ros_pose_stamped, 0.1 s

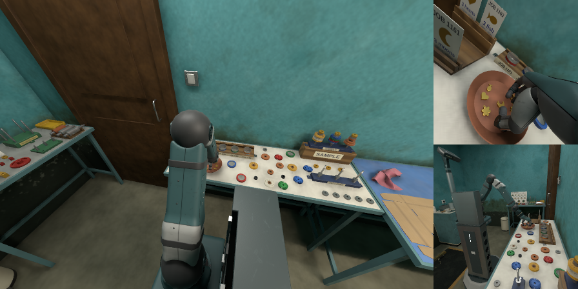R 104 -522 812, 6 -1 -100, -3 -100 0, 12, tips 17 27 106, 17 66 108, 7 43 74. Base. Head -79 39. Camera -44 89 1497, 14 -76 -63, -98 -19 0
pose: {position: {x: 0.1036, y: -0.5221, z: 0.8124}, orientation: {x: 0.999, y: -0.017, z: 0.031, w: 0.002}}
gripper: {position: 0.0123}
thumb: {thumb_x: 0.0169, thumb_y: 0.0274, thumb_z: 0.1062}
index: {index_x: 0.0174, index_y: 0.0663, index_z: 0.1076}
middle: {middle_x: 0.0065, middle_y: 0.0432, middle_z: 0.0739}
base: {forward: 0.0000, left: 0.0000, turn_left: 0.000}
head: {pan: -1.385, tilt: 0.685}

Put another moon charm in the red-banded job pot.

pose: {position: {x: 0.1046, y: -0.5220, z: 0.8033}, orientation: {x: 0.999, y: -0.013, z: 0.031, w: 0.002}}
gripper: {position: 0.0126}
thumb: {thumb_x: 0.0168, thumb_y: 0.0274, thumb_z: 0.1062}
index: {index_x: 0.0175, index_y: 0.0662, index_z: 0.1075}
middle: {middle_x: 0.0065, middle_y: 0.0436, middle_z: 0.0736}
base: {forward: 0.0001, left: 0.0000, turn_left: 0.000}
head: {pan: -1.384, tilt: 0.686}
